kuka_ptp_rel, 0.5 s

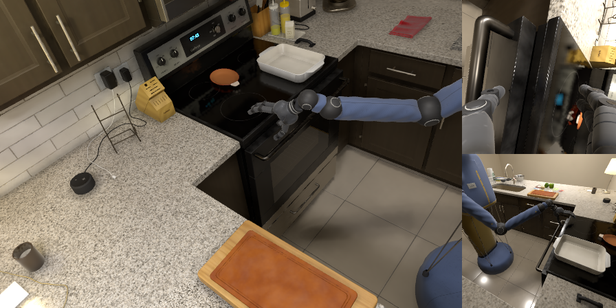R joints 41 -8 -47 79 18 -72 22, 979 267 605, 74 15 -65, 64 12 76, 142, tips 0 -78 180, 15 86 178, -15 86 178. Torso joints 718. Camera 112 1193 1611, 58 -46 -67, -73 -67 -16

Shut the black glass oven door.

PTP_REL {A1 1.91, A2 -1.60, A3 1.97, A4 -4.80, A5 -0.78, A6 1.68, A7 0.04}
GRIP(152.2)
SET_thumb({thumb_x 0.0, thumb_y -12.0, thumb_z -5.1})
